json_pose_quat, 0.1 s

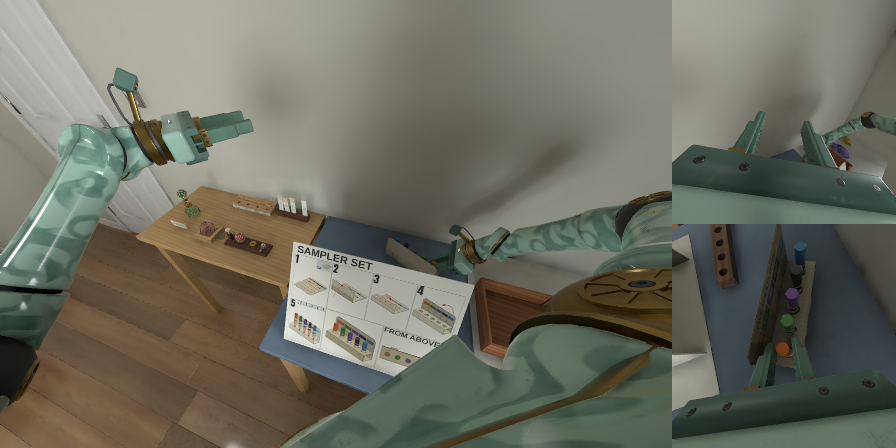R 340 -531 69, 47 35 -81, 59 -81 0, 22. L 566 -84 537, 7 -100 3, -100 -7 5, 50. Base. Head -28 45. Camera 108 -39 697, 62 -33 -71, -47 -88 0
{"right": {"position": [0.340, -0.531, 0.069], "rotation": [0.097, -0.905, -0.295, -0.291], "gripper": 0.022}, "left": {"position": [0.566, -0.084, 0.537], "rotation": [0.502, 0.522, -0.460, 0.514], "gripper": 0.050}, "base": [0.000, 0.000, 0.000], "head": [-0.488, 0.785]}

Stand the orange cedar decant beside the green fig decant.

{"right": {"position": [0.337, -0.534, 0.087], "gripper": 0.030}, "left": {"position": [0.566, -0.083, 0.537]}, "head": [-0.487, 0.785]}
